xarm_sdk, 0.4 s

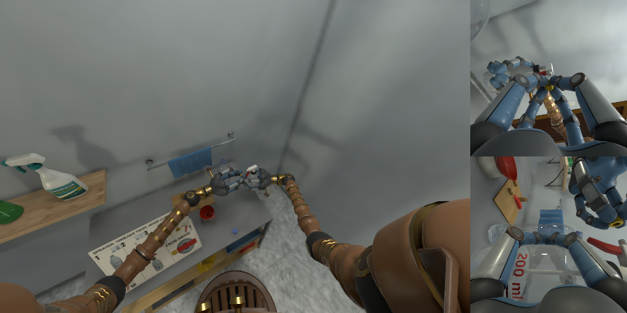R 670 -136 220, 20 98 -4, 71 -12 70, 4, tips 0 -18 174, 5 -4 173, -5 5 173, -19 2 171. L 617 -115 332, 37 -93 0, 47 18 87, 13, tips 0 17 178, 16 0 178, 0 -15 179, -17 0 178. Base. Camera 115 -12 1039, 67 -9 -73, -14 -99 0
right.set_servo_cartesian([670.1, -136.0, 219.7, 93.5, -45.8, 165.7])
right.set_gripper_position(16)
right.move_thumb(0.0, -17.9, 173.9)
right.move_index(4.8, -4.3, 173.2)
right.move_middle(-4.9, 5.4, 173.4)
right.move_ring(-19.4, 1.5, 171.4)
left.set_servo_cartesian([616.8, -115.2, 331.7, 90.3, 30.0, 22.0])
left.set_gripper_position(54)
left.move_thumb(0.0, 17.0, 178.4)
left.move_index(15.7, 0.5, 178.3)
left.move_middle(-0.3, -15.1, 178.5)
left.move_ring(-16.6, 0.1, 178.4)
base.move(0.0, 0.0, 0.0)

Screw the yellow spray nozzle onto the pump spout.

right.set_servo_cartesian([670.1, -136.0, 220.0, 93.9, -45.8, 165.4])
right.set_gripper_position(0)
right.move_thumb(0.0, -7.8, 168.4)
right.move_index(-12.7, -0.2, 161.1)
right.move_middle(0.4, -13.1, 160.4)
right.move_ring(-8.9, 0.2, 166.5)
left.set_servo_cartesian([616.7, -115.1, 331.8, 90.3, 30.0, 22.0])
left.set_gripper_position(2)
left.move_thumb(0.0, 5.2, 171.9)
left.move_index(-2.1, 0.5, 167.5)
left.move_middle(0.0, 2.5, 168.6)
left.move_ring(-1.4, 1.0, 170.1)
base.move(0.1, -0.1, 0.0)
